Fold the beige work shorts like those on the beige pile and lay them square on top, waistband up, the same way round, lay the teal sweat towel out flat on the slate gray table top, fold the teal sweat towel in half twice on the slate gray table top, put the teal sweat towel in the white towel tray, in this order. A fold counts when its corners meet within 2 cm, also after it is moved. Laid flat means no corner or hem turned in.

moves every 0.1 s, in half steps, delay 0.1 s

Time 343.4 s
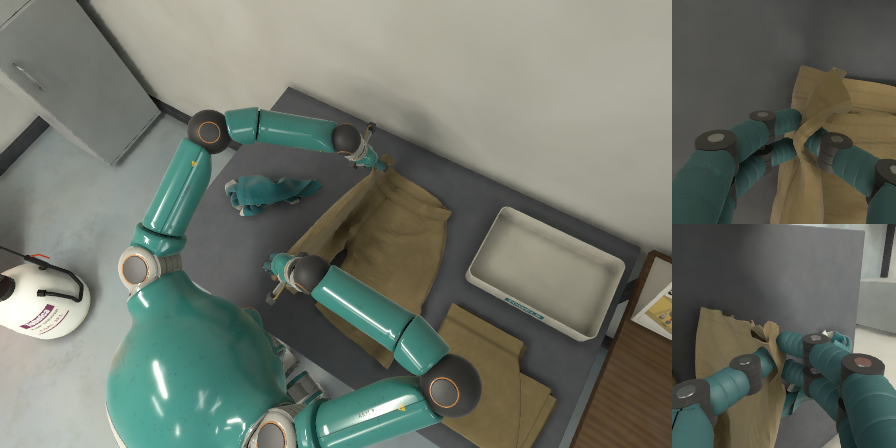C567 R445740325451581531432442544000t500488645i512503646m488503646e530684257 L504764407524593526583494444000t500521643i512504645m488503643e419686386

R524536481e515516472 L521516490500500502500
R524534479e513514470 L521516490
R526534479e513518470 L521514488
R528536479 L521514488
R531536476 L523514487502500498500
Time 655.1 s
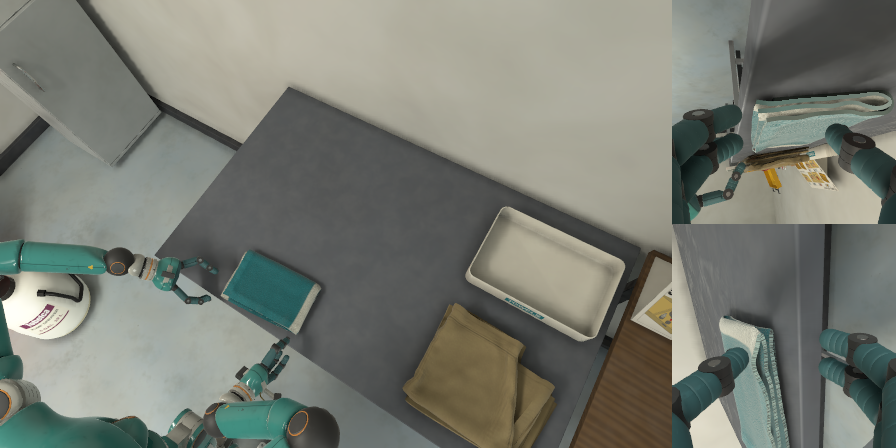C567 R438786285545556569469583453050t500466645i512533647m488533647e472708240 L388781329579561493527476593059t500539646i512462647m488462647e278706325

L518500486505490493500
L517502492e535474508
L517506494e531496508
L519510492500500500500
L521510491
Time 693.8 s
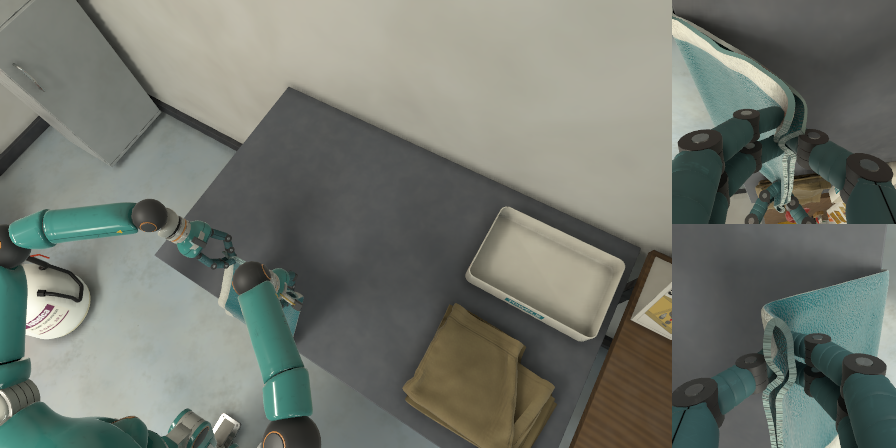C567 R447755317509599514446516417000t500491646i512504647m488504647e466687238 L410752340548587488553483583000t500507646i512493647m488495647e309693329

R514504520504500498500 L515506522502500500500
R515504522 L512504521504500498500
R514504520502500498500 L512502521
R512502519504500498500e491498509 L512502521502500498500
R514502518 L512502521502500498500
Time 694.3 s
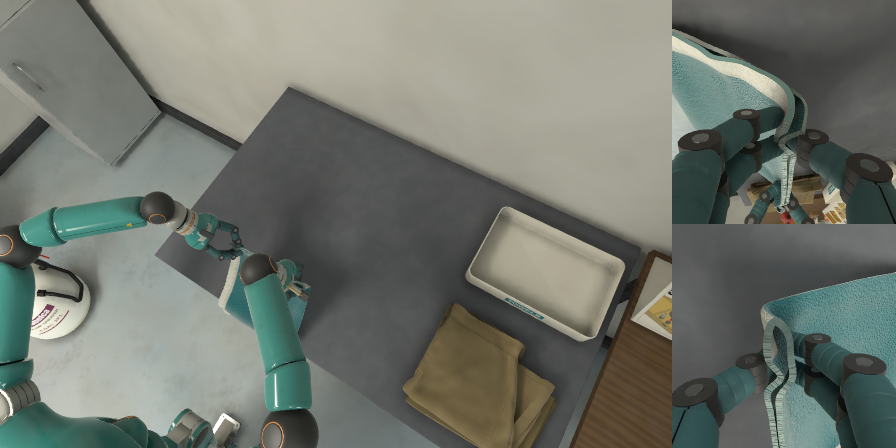C567 R451756323511598517447520418000t500491646i512504647m488504647e464689241 L415753346549586489553480582000t500507646i512493647m488495647e315696330

R514500520504500498500 L510500521504500498500
R512500521 L512500521
R514498520504500498500 L512500521504500500500
R514500520 L512500521504500498500
R512500519504500498500 L512500521504500498500
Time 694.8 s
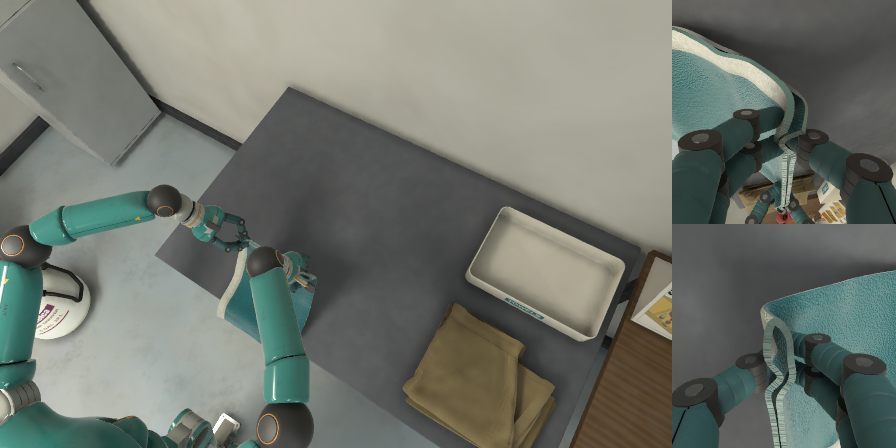C567 R455756328513597520447523418000t500491646i512504647m488504647e463691244 L418753351550586492553477582000t500507646i512493647m488495647e318697330

R512500519 L510500519504498498500
R512500517504500498500 L510500517504498498500
R510500515504500498500 L510500515504500498500
R510500513504500498500 L508500513
R507500509 L505500509504500498500
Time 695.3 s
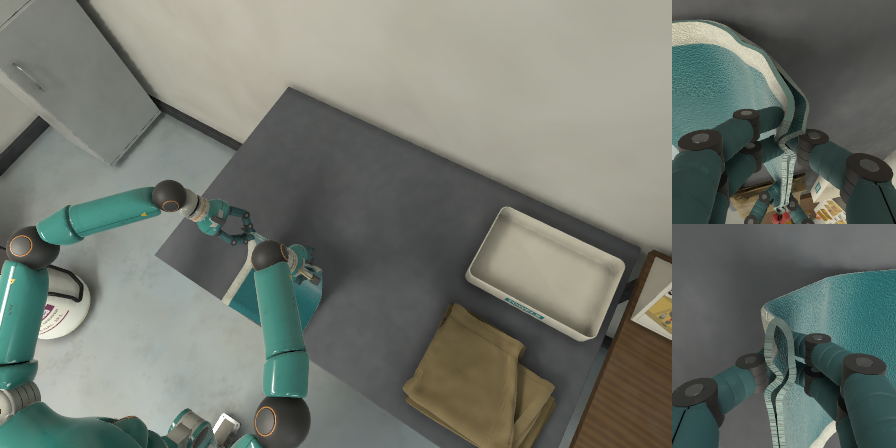C567 R458756333515596523448527419000t500491646i512504647m488504647e461693247 L421754356552585494552473581000t500507646i512493647m488495647e322699330

R504500504 L503500506
hold
R500500500
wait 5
R502500502502500498500 L501498506
R502500504504500498500 L505498509502500500500
R504500504 L507500511504500498500
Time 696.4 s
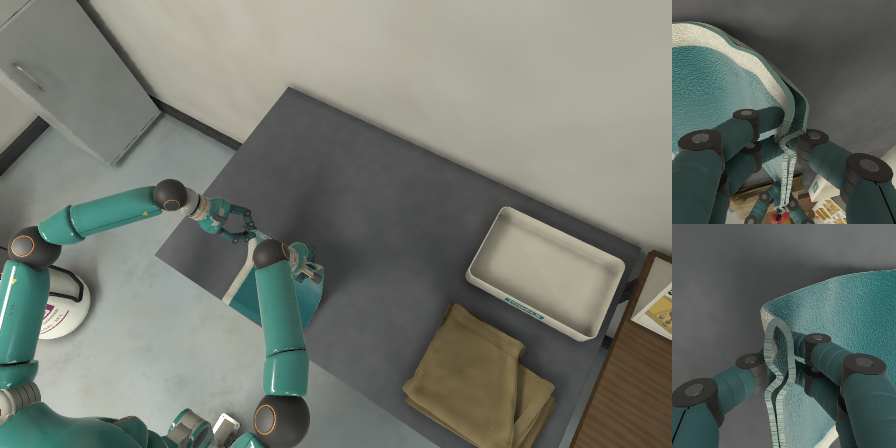C567 R459756334515596523448528419000t500491646i512504647m488504647e461693247 L422753358553585496552472581000t500507646i512493647m488495647e322699330

R507500505504502498500 L508500513
R505500507 L508498515502500498500
R505498505502500498500 L508498515504500500500
R502500504504500498500 L506500513504500500500
R502500502 L505500507504500498500
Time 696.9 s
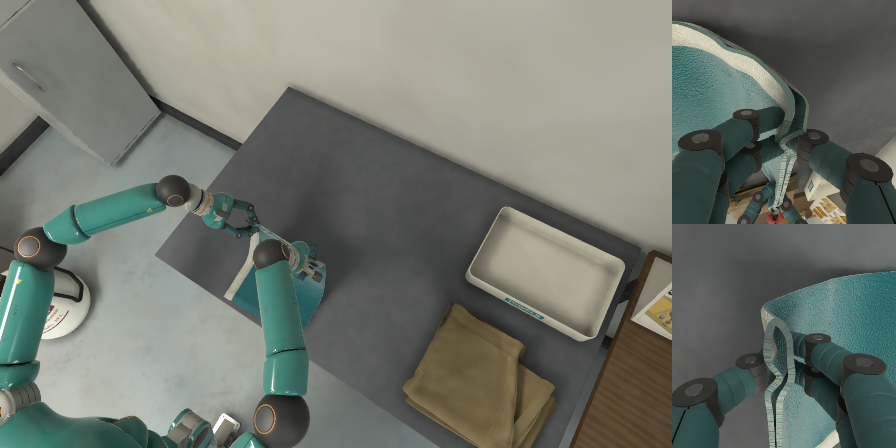C567 R460756336517595526448532420000t500491646i512504647m488504647e461693247 L424753362554584498552468580000t500507646i512493647m488495647e325701330

R502500500504500498500 L500502502
R500502498 L498504498504498498500
R498506496504500498500 L495506495504498498500
R497508494504500498500 L493508491504500498500
R497510494504500498500e503492494 L491510489506500497500
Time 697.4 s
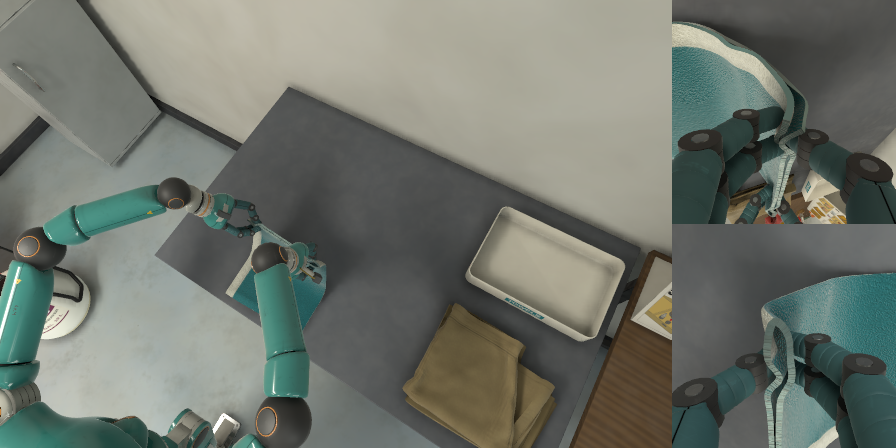C567 R460757336520594530449535422000t500491646i512504646m488504647e462693245 L424754361556583501550465579000t500507646i512493648m488495647e322700330

R495512495504500498500 L490512487504500498500e482488500
R495512493504500498500 L490514485504500498500e484490500
R497510492506500497500 L490510485504500498500e482492500
R495516491 L488516485504500498500
R495512491504500498500 L490512485504500498500
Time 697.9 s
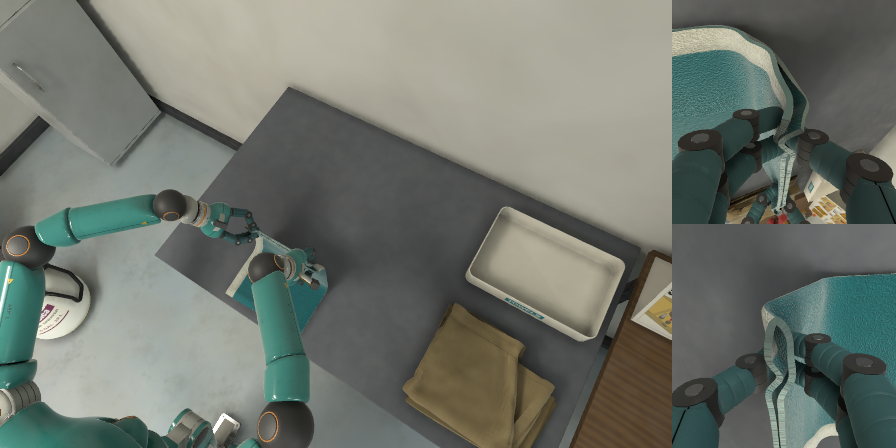C567 R458760334522592533450540423000t500491646i512504646m488504647e463691243 L422758358558581504549461577000t500507646i512493648m488495647e317698330

R495514489505500495500 L488516483506500497500
R492512487507500495500 L488512483507500495500
R490514483507500495500 L488512481507500495500
R488514479507500495500 L488514479507500495500
R487514477507500495500 L488516479507500495500
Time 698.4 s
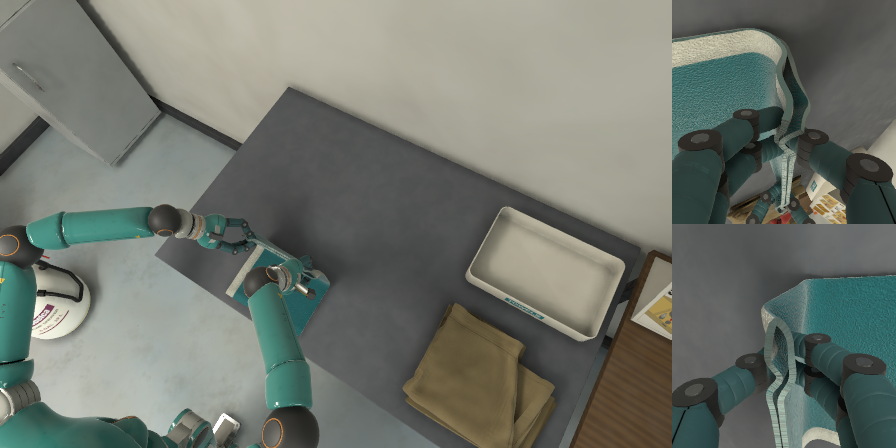C567 R456764330525589539452546426000t500491646i512504646m488504647e466690240 L419761353561579509548454575000t500507646i512493648m488495647e312697330

R485514478507500495500 L486514480507500495500
R486514480507500495500 L486514480507500495500
R488514479507500495500 L486516480507500495500
R488516479507500495500 L488516481509500495500
R488516481507500495500 L488514481507500495500e490492497
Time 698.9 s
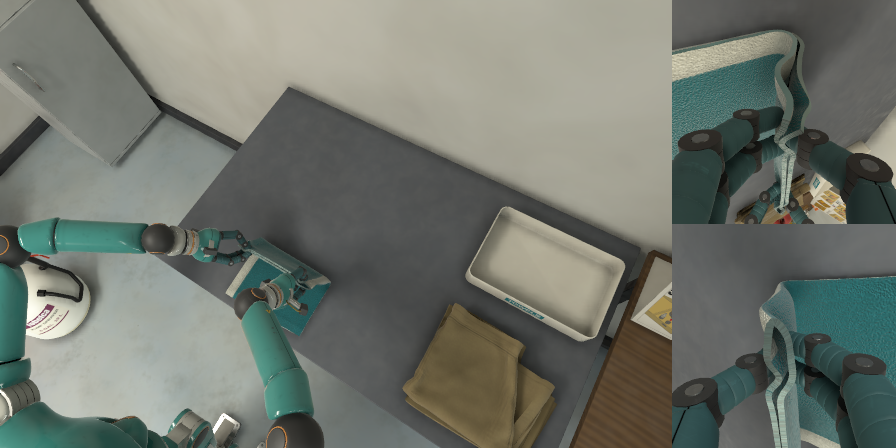C567 R453767325529585544454553429000t500491646i512504646m488504647e467689238 L415765348565575514546447572000t500507646i512493647m488495647e308695330

R490516481507500495500 L486516482507500495500e490500499
R490516481507500495500 L488516481507500495500e486508502
R488516481505500495500 L488516481507500495500e486518504
R488514483507500495500 L488514481507500495500e480522504
R488514483507500495500 L488514481507500495500e482522504
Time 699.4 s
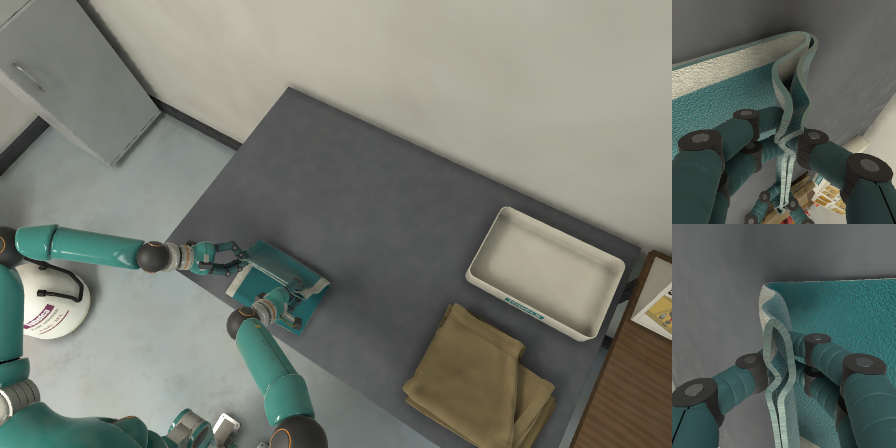C567 R449772320533580551457561433000t500491646i512504646m488504647e469690237 L412770342568570520543439567000t500507646i512493648m488495647e303697330

R490512483507500495500 L490512483507500495500e480522504
R490510483506500497500 L490510485508500497500e485522506
R490512483504500498500 L488512485506500497500
R490510485504500498500 L488510483504500498500
R488510483504500498500 L490510483504500498500
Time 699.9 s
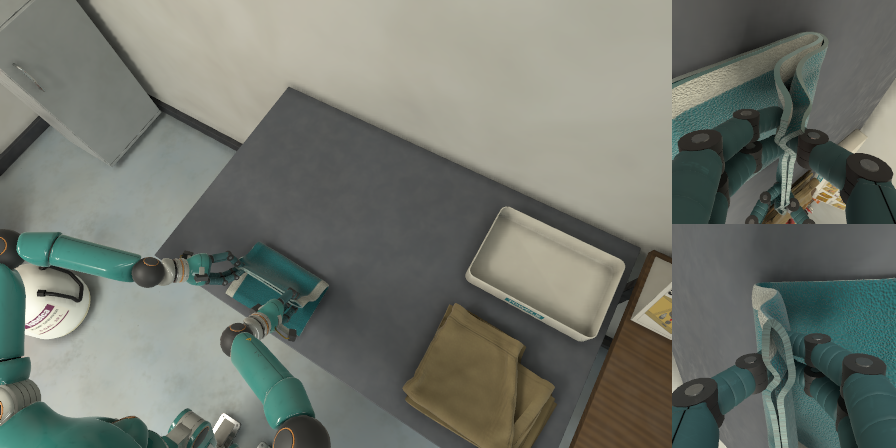C567 R447775316536576555459566437000t500491646i512504646m488504647e470692237 L409773338571567524541434564000t500507646i512493648m488495647e300702331

R490510485504500498500 L492510485504500498500
R492510487504500498500 L490510487504500498500
R493508489504500498500 L493506489504500498500
R493506491504500498500 L495504493504500498500
L498502496
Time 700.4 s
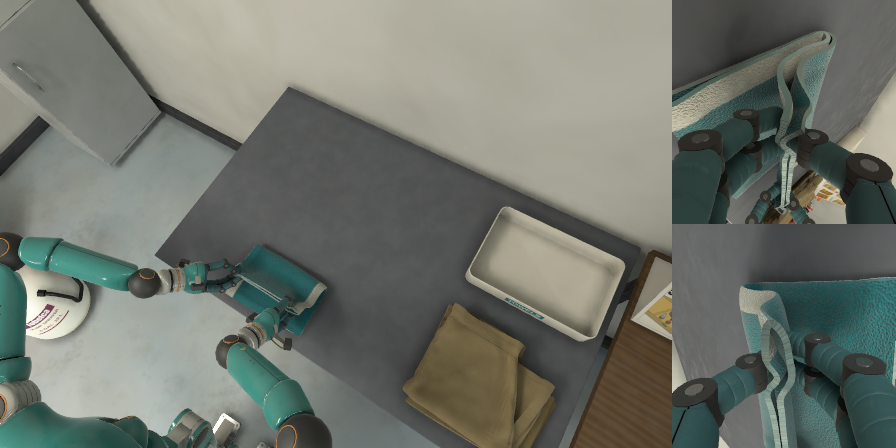C567 R444777312537573558460569439000t500491646i512504646m488504647e470694237 L407775334572564526539431561000t500507646i512493648m488495647e297707331

hold
hold
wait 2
R500502496 L497504494
R499506492e498494500 L497508490
R499510490e500496500 L494510487
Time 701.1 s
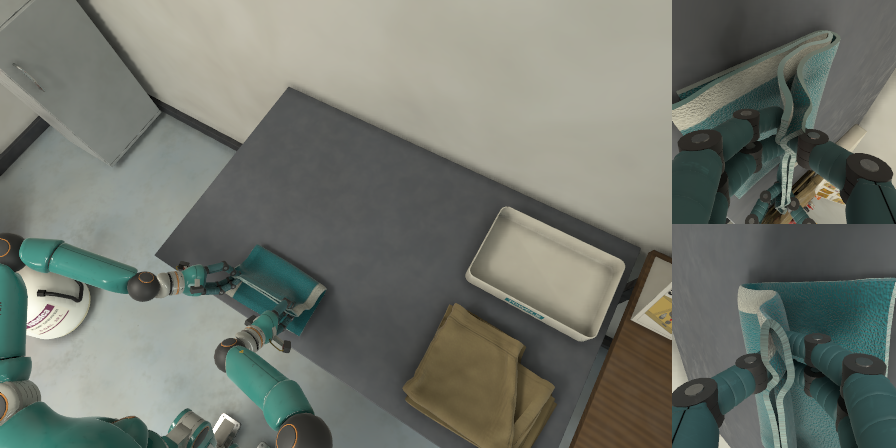C567 R444778311538572558461569440000t500491646i512504646m488504647e470694237 L406776333573564526539431561000t500507646i512493648m488495647e296708331

R499510490e502504500 L494510485
R499510488 L496512484
R499510488 L496514484
R497508492 L495510489
R497510492 L495510489
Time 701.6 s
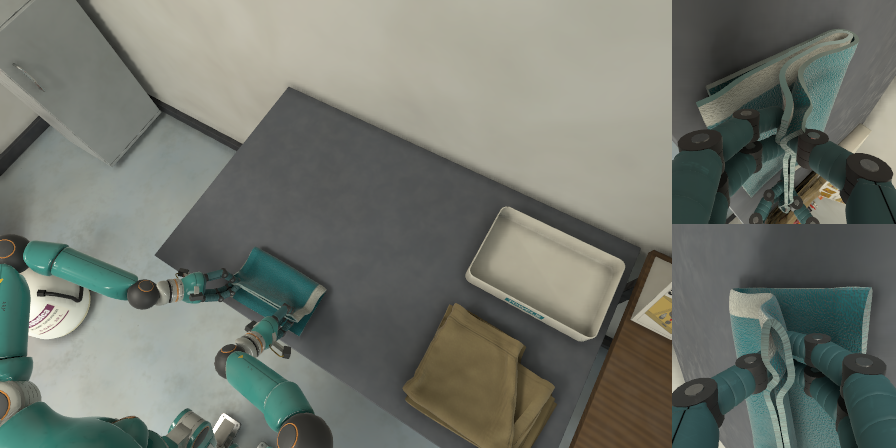C567 R443781308538572558461570440000t500491646i512504646m488504647e470695238 L405779329573564526539431561000t500507646i512493648m488495647e296711331

R497508492 L495510491
R499508494 L495510491
R499506494 L497508492
R500506496 L497508494e492516501
R500502498 Le496518498
